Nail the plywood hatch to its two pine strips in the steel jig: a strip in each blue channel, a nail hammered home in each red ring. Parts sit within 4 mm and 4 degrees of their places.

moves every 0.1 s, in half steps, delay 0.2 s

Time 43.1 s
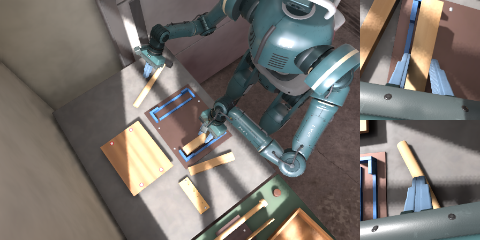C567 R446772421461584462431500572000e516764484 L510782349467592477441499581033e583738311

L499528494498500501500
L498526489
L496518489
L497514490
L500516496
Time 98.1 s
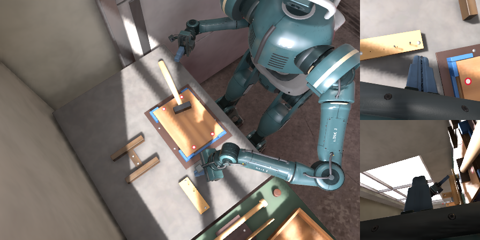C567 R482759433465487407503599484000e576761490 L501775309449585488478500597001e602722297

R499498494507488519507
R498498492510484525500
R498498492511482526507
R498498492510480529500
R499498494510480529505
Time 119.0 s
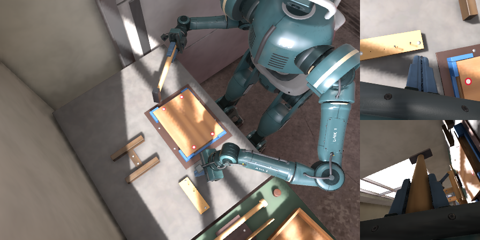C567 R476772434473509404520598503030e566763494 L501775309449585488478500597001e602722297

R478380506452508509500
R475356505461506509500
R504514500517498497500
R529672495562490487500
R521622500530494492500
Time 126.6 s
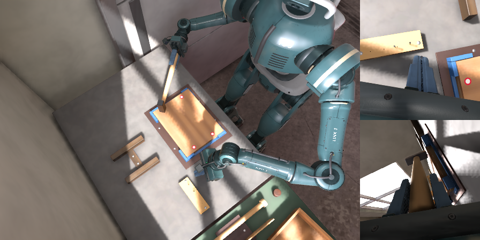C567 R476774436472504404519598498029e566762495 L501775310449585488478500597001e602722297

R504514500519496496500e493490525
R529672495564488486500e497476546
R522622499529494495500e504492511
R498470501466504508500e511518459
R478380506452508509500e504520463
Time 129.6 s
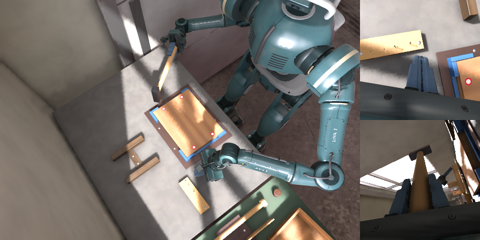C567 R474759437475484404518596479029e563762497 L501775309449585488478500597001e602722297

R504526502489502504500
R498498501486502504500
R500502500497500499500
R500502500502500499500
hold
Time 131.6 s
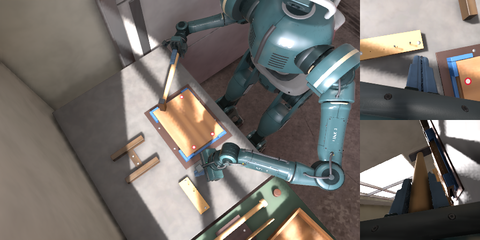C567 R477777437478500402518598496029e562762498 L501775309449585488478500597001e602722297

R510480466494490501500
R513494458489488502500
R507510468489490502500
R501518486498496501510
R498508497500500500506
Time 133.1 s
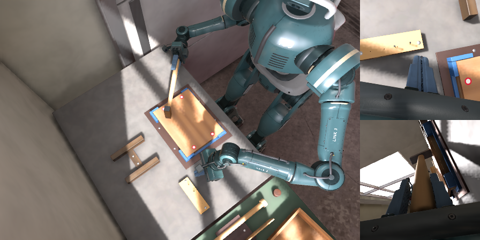C567 R478776428481502402518598498035e561763496 L501775309449585488478500597001e602722297

R500506493
hold
R500502500500500500500
hold
hold
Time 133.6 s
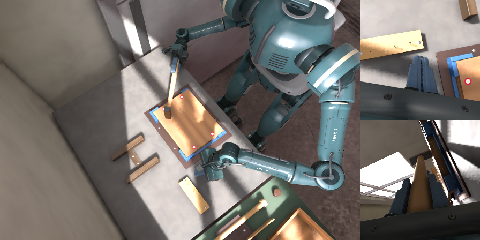C567 R478777426481501402518598497029e561764495 L501775309449585488478500597001e602722297

R501478486500496500500 L502500524500496500500
R502456467500490500500 L505502553500492500500
R501452435497478499500 L508502574500490500500
R502462408493468500500 L509502583500490500500
R500468396491464501500 L508504590500488500500
R500472396493464500500 L508506590500488500500
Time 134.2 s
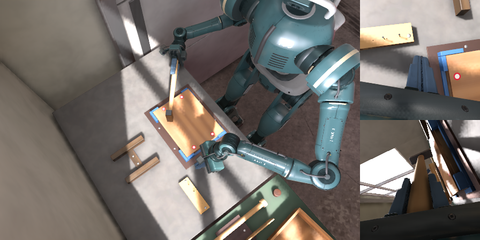C567 R478770416493504400519598502029e550765495 L503775321450585486472500596001e598726299

R502472400493466500500 L501510578500488500500
R501476407493470500500 L496520560500490500500
R501488430492476498500 L488530530
R503504457494484497500 L481532504
R504514479 L486526496
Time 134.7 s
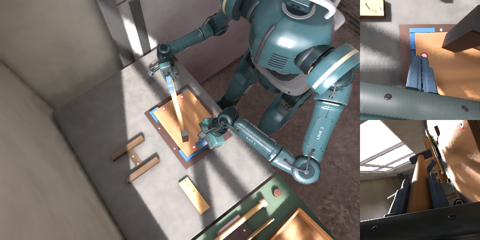C567 R478764389525503403517598507029e526768482 L503778342451585481462499593001e588733306

R505516493 L495516499
R503510501 L500508500
R501502502492500498500
hold
hold
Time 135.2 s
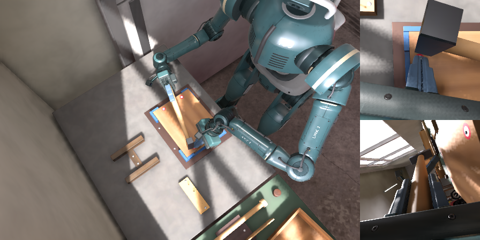C567 R479768385529502404517598508029e525768480 L501783341451585481462499593001e588734307

hold
hold
R502498499494498497500
R503502501492498498500
R503504501
R500504500
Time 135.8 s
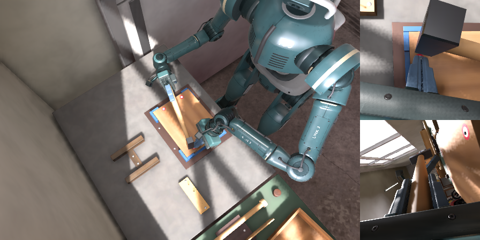C567 R479768385530500405518598506029e525768479 L501783341451585481462499593001e588734307

R500506500
R500506500497498499500
hold
hold
hold
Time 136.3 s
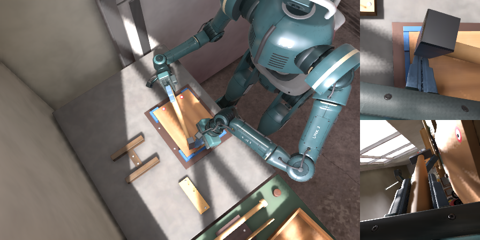C567 R479770385531500405517598506029e525769478 L501783341451585481462499593001e588734307

L502504499501500497510
hold
hold
L500500500
L500500500499500503500
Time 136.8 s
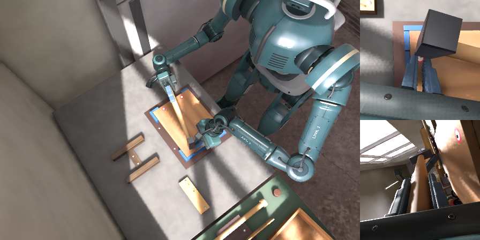C567 R479770385531500405517598505029e525769478 L501784341452585481462499593011e588735307

L498500501498500508500
L497502499493500516500
L497504499490500522500
L499504498491500524500
L499504498491500521500
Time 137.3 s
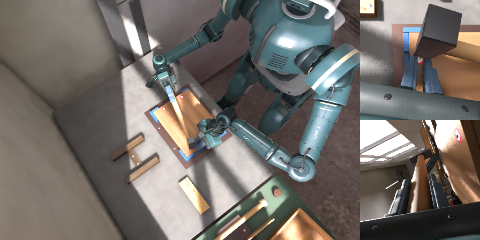C567 R479770385531500405517598505029e525769478 L500784341443579477462500593011e591737307

L497502499493500516500
L498500501496500509500
hold
hold
L502502499500500500489
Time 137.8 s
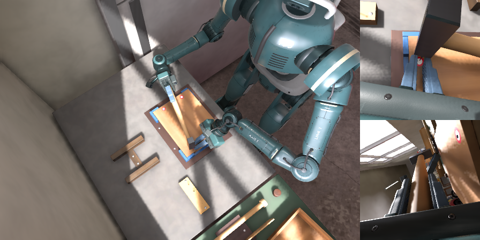C567 R479770385531500405517598505029e525769478 L500784341434570473462500593011e594739307

hold
L500500500
hold
R502496499
R502482499 L500500500
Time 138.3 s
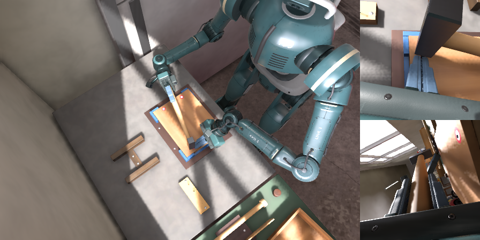C567 R479770385531500405517598505029e525769478 L500785341434570473462500593001e594739307

R503472501495500499500 L500502500
R501476502
hold
hold
hold
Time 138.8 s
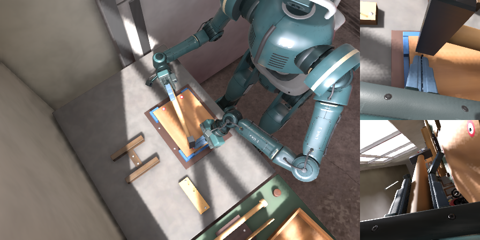C567 R479767386531500405517598505029e525768479 L500785341434570473462500593001e594739307

R502498499491500496500
R504496500488500495500
R503468501483500494500
R500450500482500492500
R500508500505500501500
R500578500529500511500
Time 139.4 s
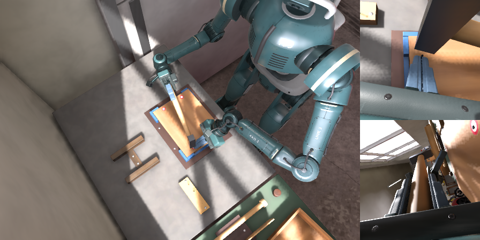C567 R479763386531492405519598498029e526769478 L500785341433570473462500593001e594739307

R498564501517500506500
R500512500492500498500
hold
hold
hold
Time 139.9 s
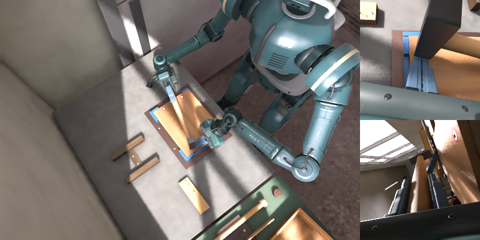C567 R479771385530500405517598506029e526769479 L500785341433570473462500593001e594739307

R500484500495500499500
R500466500486500496500
R500434500478500494500
R500428500477500492500
R500508500505500501500
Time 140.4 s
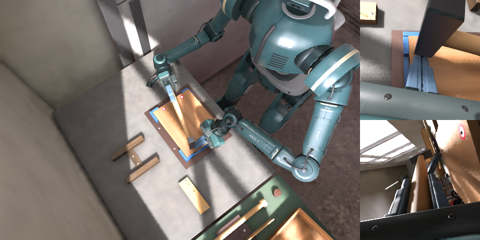C567 R479767386530496405518598502029e526769478 L500785341433570473462500593001e594739307

R500588500532500511500
R500558500515500505500
R500478500480500493500
R502430499473500490500
R500418500472500491500
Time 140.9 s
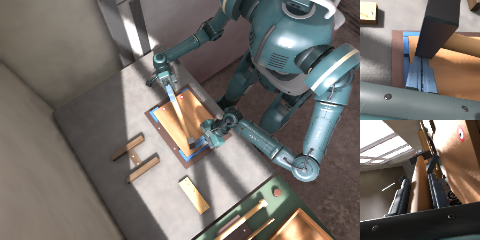C567 R479770385530501405516598506029e526769479 L500785341433570473462500593001e594739307

R500508500506500503500
R498598501538500513500
R499582503523500508500
R500516500492500498500
hold
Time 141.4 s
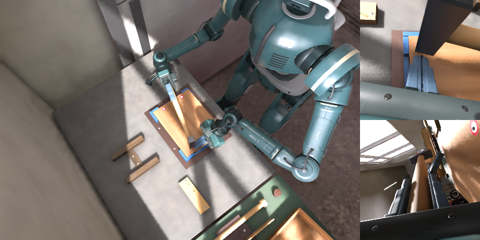C567 R479770386530504405514599509030e526768479 L500785341434570473462500593001e594739307

R500498500
hold
R500502500500500500500
R500502500
hold
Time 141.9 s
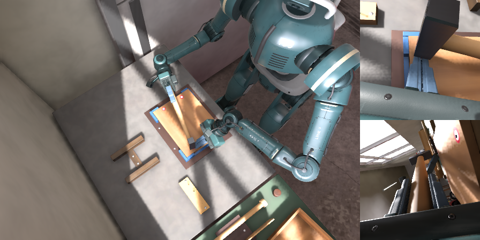C567 R479771385530501404515599506029e526769479 L500785341433570473462500593001e594739307

R500498500
R500486500498500501500
R500474500496500500500 L500502500501500497513
R500476500493500500500
L498500501500500500500
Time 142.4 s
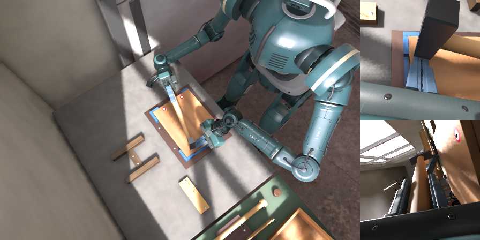C567 R479770386529502404515599507029e526768480 L500785341434570473462500593001e594739307

hold
R502496499 L504498500
R508496502492500498500 L526490506
R512488505486500496500 L549480504501500497500
R505454501479502491500 L558472476504500491500
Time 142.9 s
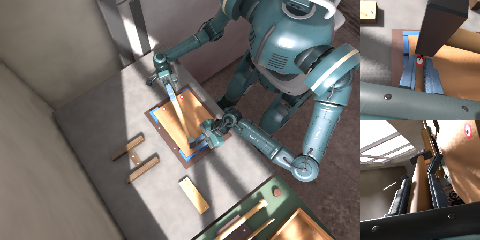C567 R480768385529501404514599506029e527769480 L501785341434570473462500593014e596739307

R499438498479502491500 L549470441507502484500
R502510499505498501500 L517484421506506483500
R506588503532496511500 L485500414505508485500
R503560505515498505500 L463512413504510486500
R498476501477502492500 L455514415503512489500
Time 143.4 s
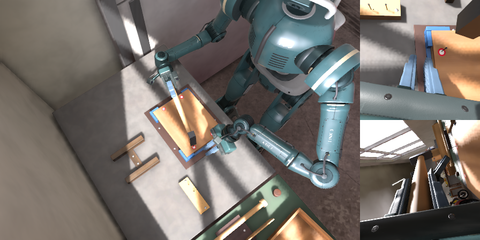C567 R481767386530501405515599505029e527768481 L511779328441578478465500594014e605728299

R493424495471504489500 L453518419504512491500
R491410496471504489500 L457516426504512491500
R503510501508498502500 L465514439502510492500
R512606505541494515500 L474510455501506495500
R507574505518496508500 L486506476
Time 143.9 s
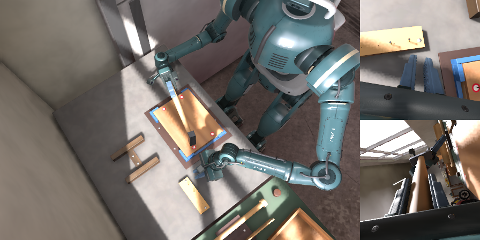C567 R480759386528489405518598494029e528769479 L499783307448584487475500597014e599723298

R497480499477502492500
R490424494472506488500
R489408497471504489500
R504508502506498503500
R515610505541492515500
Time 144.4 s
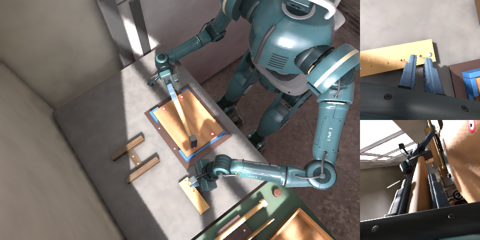C567 R480761385528491404518598496029e528769478 L496784302449585488477500597014e597722298

R510594506527496510500
R501524502492502498500
R498506501
hold
R498502501505500501500
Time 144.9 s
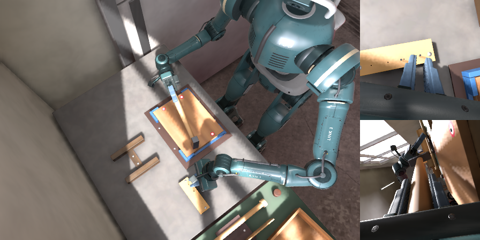C567 R482773386529499404515599504029e528769479 L496784302449585488477500597014e597722298

hold
R500502500503502501500 L497502499500502500500
R497484499499504494500 L496514498
R493458500490508487500 L495528499
R485418497478508485500 L496528500
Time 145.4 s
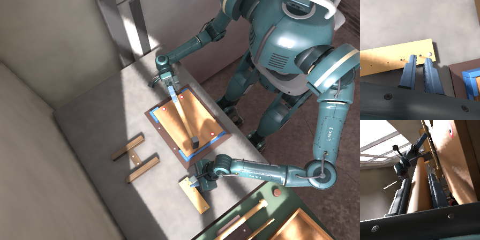C567 R481772386529500404515599505029e528769480 L496785302449585488478500598014e597723298

R486414496472504488500 L497518499500500500486
R503508501506496503500 L500510500
R520606507541490515500 L500502500
R513570506518496508500 L501490502
R495472499474506492500 L502478499
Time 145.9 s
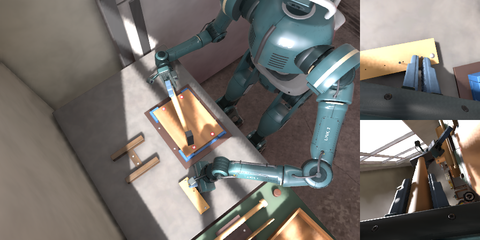C567 R480767386527501404518598506029e527768482 L495790302449585489478500598002e596725299

R482412492466508485500 L507464500
R479392491471506489500 L513456502
R504514500515496505500 L516456504
R527632510553488520500 L515464505
R518590511526494508500 L509478504
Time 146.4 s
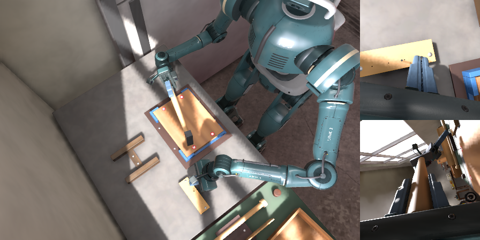C567 R478757385524488404522597493029e528769479 L497782302449585489478500598001e599721297

R497476502473504490500
R482412492463508484500
R476392491469506490500
R504514502516496507500
R528636512554488522500
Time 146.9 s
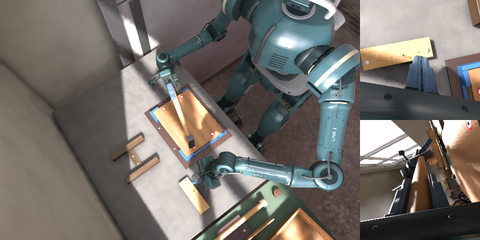C567 R478760385524488404523597494029e529770478 L499778303449585489478500598001e600719296

R520612511532492511500
R504518502488502495500
R500500500493504495500
hold
hold
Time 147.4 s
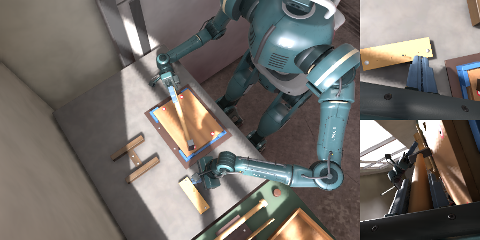C567 R481774387527505404517598510029e529769482 L499778303449585489478500598001e600720296

hold
R499472498
R498452497495500499500
R499460498
R500484500491498496500
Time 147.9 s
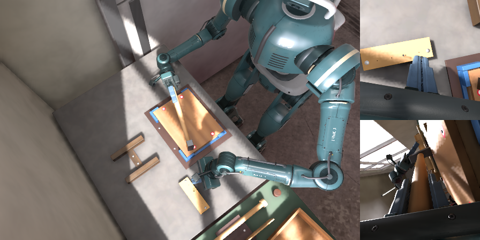C567 R481771386526506404517598511029e528768483 L499778303449585489478500598001e600720296

R499494503483494494500
R499484503473490490500
R493434500464494486500
R488410495470502488500
R504518500515498505500
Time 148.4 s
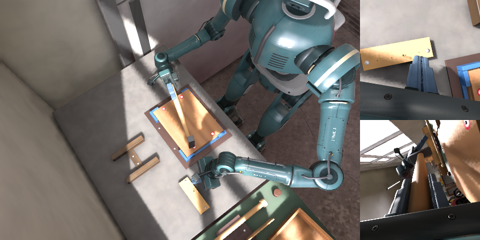C567 R481765387532493405521598500029e527769478 L499778303449585489478500598001e600720296

R520636507554492522500
R512594509527494510500
R497472502471502489500
R488408495460506484500
R484388493468506489500
